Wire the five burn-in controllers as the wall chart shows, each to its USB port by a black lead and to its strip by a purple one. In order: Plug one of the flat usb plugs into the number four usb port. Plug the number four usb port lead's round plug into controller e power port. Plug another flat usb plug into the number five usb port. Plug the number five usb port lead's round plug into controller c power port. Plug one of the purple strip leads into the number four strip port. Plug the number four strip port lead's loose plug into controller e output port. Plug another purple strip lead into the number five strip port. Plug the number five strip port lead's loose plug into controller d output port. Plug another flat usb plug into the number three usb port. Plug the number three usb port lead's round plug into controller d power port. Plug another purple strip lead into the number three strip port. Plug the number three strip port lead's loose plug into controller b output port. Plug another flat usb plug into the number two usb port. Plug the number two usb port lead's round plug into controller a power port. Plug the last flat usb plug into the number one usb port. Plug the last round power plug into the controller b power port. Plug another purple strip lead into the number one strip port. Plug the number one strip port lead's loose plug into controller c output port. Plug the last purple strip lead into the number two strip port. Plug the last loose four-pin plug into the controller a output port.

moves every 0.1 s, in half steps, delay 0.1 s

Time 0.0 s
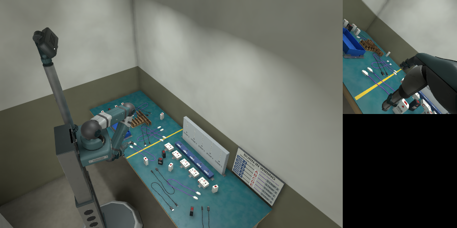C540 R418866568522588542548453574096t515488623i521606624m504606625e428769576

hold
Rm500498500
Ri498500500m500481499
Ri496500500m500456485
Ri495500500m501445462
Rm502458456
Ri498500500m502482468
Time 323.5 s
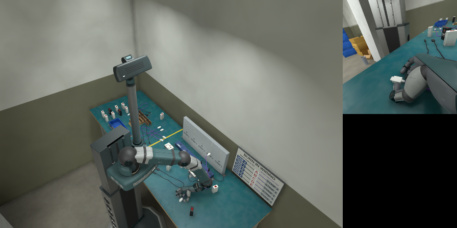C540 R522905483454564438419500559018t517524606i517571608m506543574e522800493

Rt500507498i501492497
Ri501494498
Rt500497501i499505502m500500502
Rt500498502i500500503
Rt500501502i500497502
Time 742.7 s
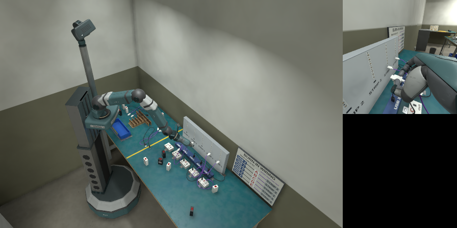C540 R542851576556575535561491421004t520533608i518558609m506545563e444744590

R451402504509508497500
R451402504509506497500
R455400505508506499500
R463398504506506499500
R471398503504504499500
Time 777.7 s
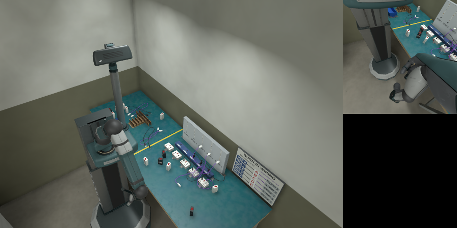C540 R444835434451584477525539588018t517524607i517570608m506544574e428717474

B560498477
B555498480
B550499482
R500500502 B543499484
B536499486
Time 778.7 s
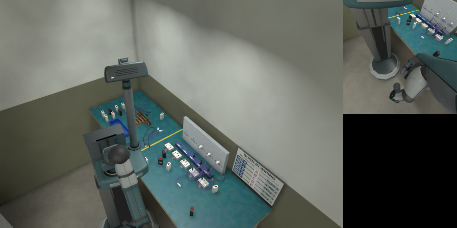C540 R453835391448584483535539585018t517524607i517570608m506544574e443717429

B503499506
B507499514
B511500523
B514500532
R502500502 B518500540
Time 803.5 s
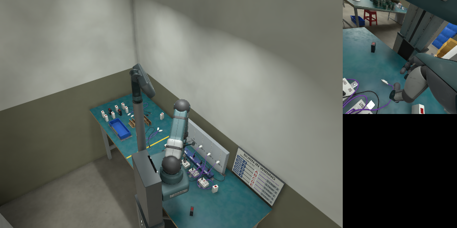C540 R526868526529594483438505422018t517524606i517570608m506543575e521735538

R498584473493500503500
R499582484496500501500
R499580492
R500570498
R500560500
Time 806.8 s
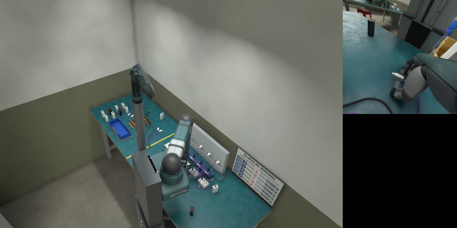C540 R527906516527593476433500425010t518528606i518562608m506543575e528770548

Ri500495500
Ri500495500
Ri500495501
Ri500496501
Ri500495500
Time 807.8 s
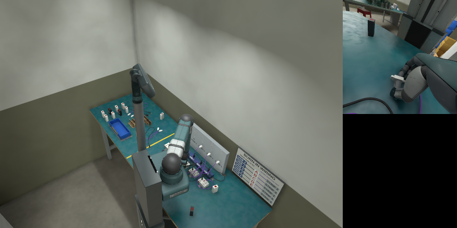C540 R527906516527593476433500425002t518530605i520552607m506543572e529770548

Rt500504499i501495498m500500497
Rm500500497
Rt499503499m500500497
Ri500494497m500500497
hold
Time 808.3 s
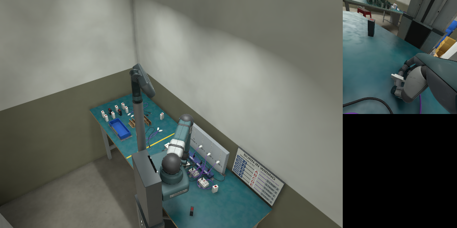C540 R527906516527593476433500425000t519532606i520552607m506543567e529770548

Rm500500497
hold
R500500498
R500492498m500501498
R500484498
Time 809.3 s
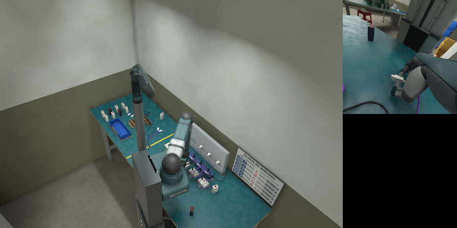C540 R527899515527593476433500425002t518531606i519551608m506544565e528763547

hold
R502500500
hold
R500494498t500503499i501496497m500500501
R500482498t500506498i501493496m500500499
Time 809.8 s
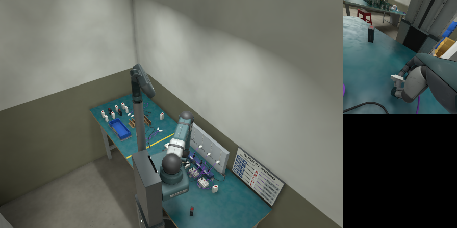C540 R527899515526593476433500425002t518531606i519551608m506544566e528763547

R500464500i501492495
R500442500t500507497i502490494m500500498
R500420500m500501498
R500404500
R500396500t501507495i501488491
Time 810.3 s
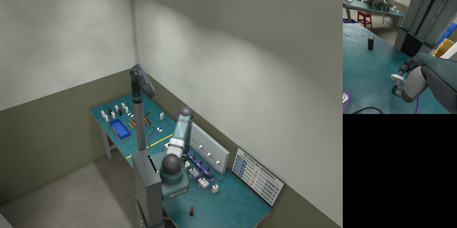C540 R527882516527594477434500425000t518533607i520552609m506545564e527746542

R500392498498502500500t501509494i502486490m500500499
R502398500500504498500t501511493i503485489
R506412503501506496500t501513492i503483488
R509430506503510494500t501514491i504482486
R514452511506516489500t501515490i504481485
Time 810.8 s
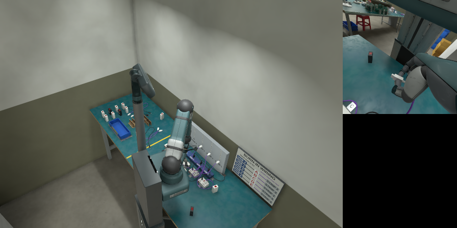C540 R528858516528593477431504428001t518533607i519552609m506545563e524724528

R518472513509522485500
R524486514511526484500
R526494514511528482500t501512492i503484488
R526496514511528482500t500507495i502488491m500500499
R526496514513528482500t500505496i502489493
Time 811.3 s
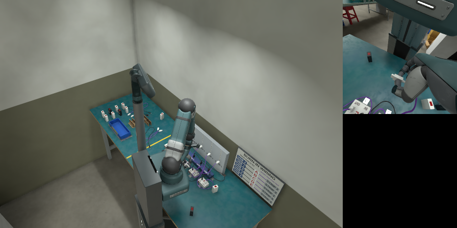C540 R535853520537590478418521447000t518533607i519552609m506545563e526718522

R528496513513528482500
R529496511513528484500
R529496511513530484500
R529496511511530484500
R529496511513530484500
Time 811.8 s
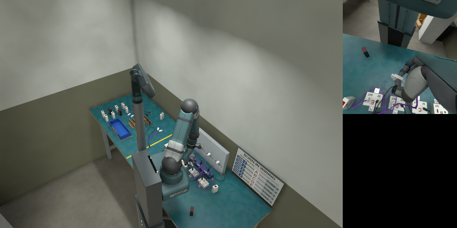C540 R543852522545586477412539473001t518533607i519552609m506545562e529715516

R531494511513530484500
R531494509512530486500
R531496509512530486500
R531496509512530486500
R531496507512532486500
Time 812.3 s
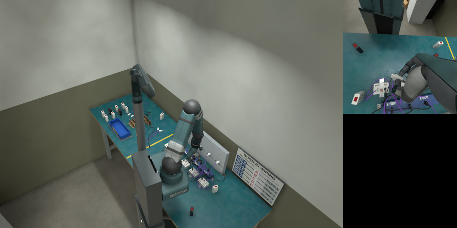C540 R551851525549583473414552503001t518533607i519552609m506545562e532712511

R532496505512532488500
R532496505512530488500
R534496506512530488500
R534496504512532488500
R534494504514532488500
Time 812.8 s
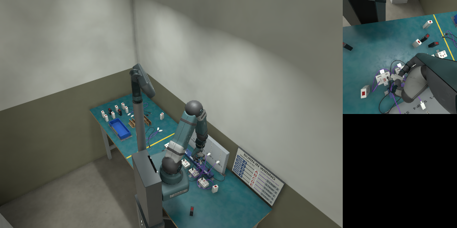C540 R560850526550580467426559532001t518533607i519552609m506545562e535711507

R534494502514530488500
R535496500514530488500
R535496500514532488500
R536494500514532490500
R536494500514532490500
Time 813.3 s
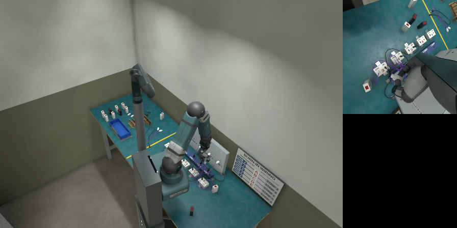C540 R569848526548580463445560559001t518533607i519552609m506545562e537709503

R537496498514532490500
R537496496514530490500
R537496494516530490500
R538494492516530490500
R538494492516530490500
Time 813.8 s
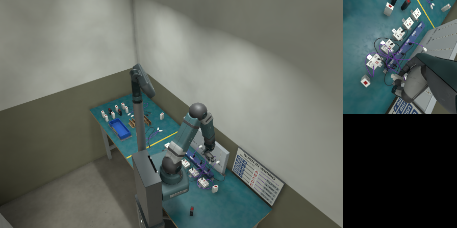C540 R579847525544581460470555578001t518533607i519552609m506545562e539709499

R538494492516530490500
R538496490516532490500
R538496488518532491500
R538494488518530491500
R539494486518528491500
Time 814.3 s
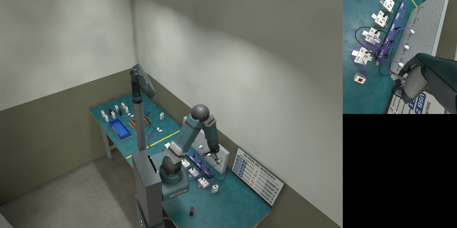C540 R587846523539583460496544590001t518533607i519552609m506545562e542709496

R541494486518530491500
R539496484518530491500
R539496484518530491500
R537496484518526491500
R533494485515524492500t499505496i503489492m500500501
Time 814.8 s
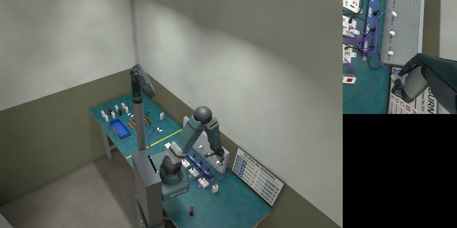C540 R598845519536586464526527593001t518533607i519552609m506545562e545709492

R525496486511518494500
R518498491509512495500
R511500494505506497500
hold
hold
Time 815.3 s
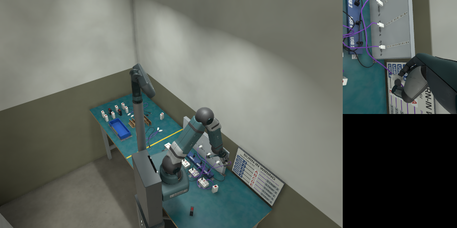C540 R602845517535587467537520591001t518533607i519552609m507545563e547710491

R498498498500500500500
hold
R500500500 B498500501
B490500506
B479500512
B467500514
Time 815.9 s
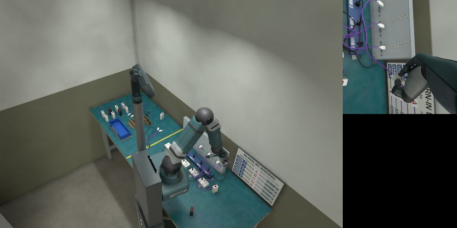C540 R599845519536588467534520592001t518533607i519552609m507545563e542710491

B457500516
B448500523
R498498500 B442499529
B436499533
B433499535
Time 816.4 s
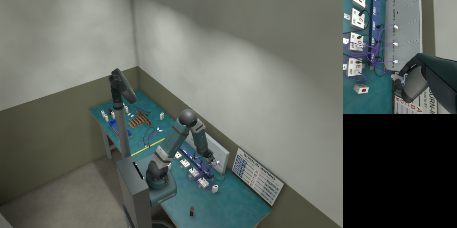C540 R569845518539588471525520595001t518533607i519552609m507545563e514710483

B431499537
B432499539
B434499538
B439499536
B446499533
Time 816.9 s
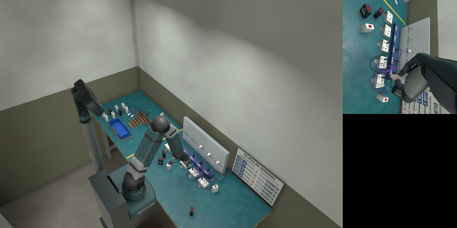C540 R530844511543587477512520597001t518533607i519552609m507545563e480710469

B454500529
B463500523
B474500517
B485501511
R504502503
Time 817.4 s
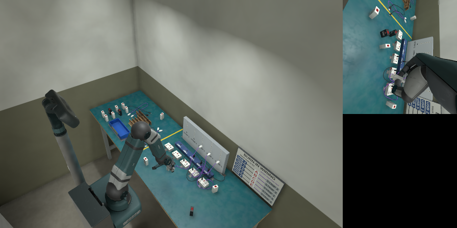C540 R508844505544587481504520598001t518533607i519552609m507545563e465710462

hold
hold
hold
hold
Rt498505496i503488491
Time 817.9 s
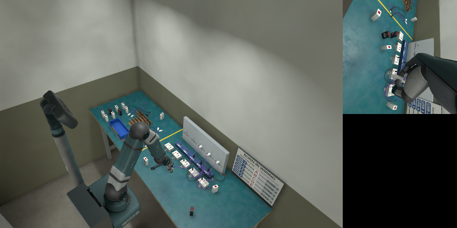C540 R507844505544587481503520598001t518533607i519552609m507545563e464710461

hold
hold
hold
B500500500
R506500499500502500500
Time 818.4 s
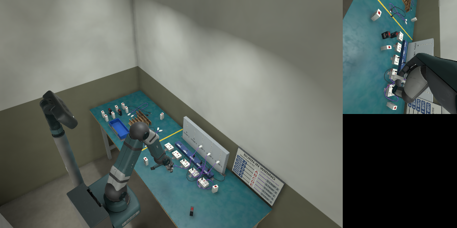C540 R507844505544587481503520598000t517533607i519553609m507545563e464710461

R517500497500504500500
R534500491500508500500
R553500486500512500500
R573500478500516500500
R588500468500520500500
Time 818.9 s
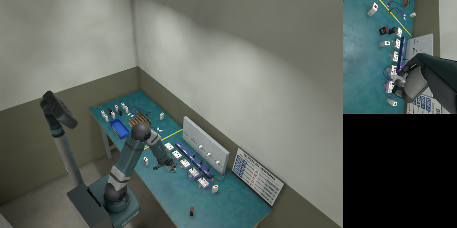C540 R513845504543588478509520598000t517533607i519553609m507545563e466711460

R598500461500522500500t499506495i503486489
R599498455500522500500t500508494i504485488
R591498454500522498500t500510494i504484487
R576498456500518498500t500512492i504482485
R559500461500514500500t501514492i505481484
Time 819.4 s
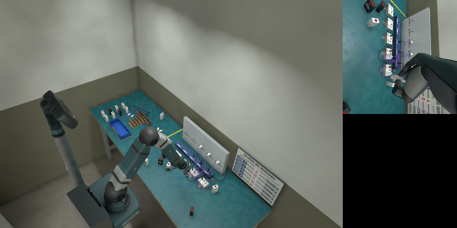C540 R538844493538588470529520594000t517533607i519553609m507545563e478715455

R541500472500510500500t501514491i505480483
R523500484
R510500491t500511493i504484487
Rt500506496i503487490m500500499
R500500498500500498500t499504497i503488491
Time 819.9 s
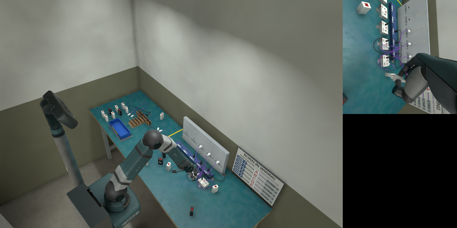C540 R546845488536588468534520592000t517533607i519553609m507545563e481716453

hold
R500500498500500500500
B499500504
B496500514
B491500530
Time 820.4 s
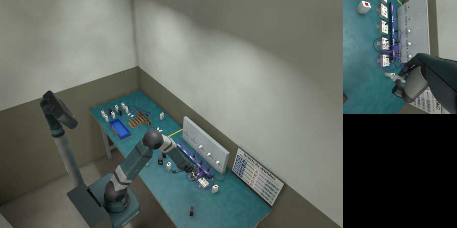C540 R545845488536588468534520592001t517533607i519552609m507545562e480716454

R498498502 B486499547
R496498501 B482499560
B479499569
B477499573
R500498500 B477498575
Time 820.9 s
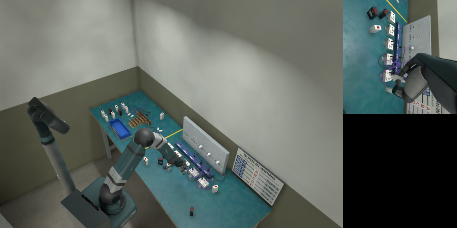C540 R523845504542588475515520597001t517533607i519552609m507545562e464716458

B478498573
B480499566
B483499554
B487499541
R502502500 B492500526
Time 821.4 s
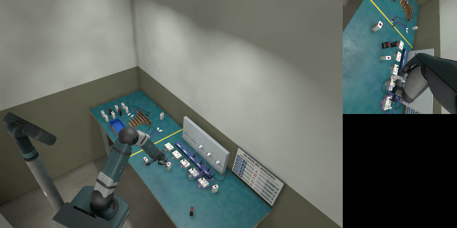C540 R492844517546588486493520598001t517533607i519552609m507545562e447716459

R502502500
R504502501
R502500500
hold
hold
